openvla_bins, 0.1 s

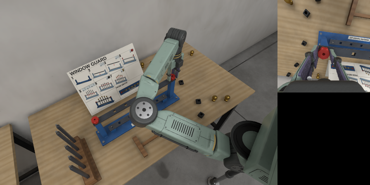R 182 -90 893, 9 59 80, -77 55 -32, 33. Base. Camera 874, -9 -60 -80

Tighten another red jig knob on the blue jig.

128 128 128 132 153 162 0 128 128 128
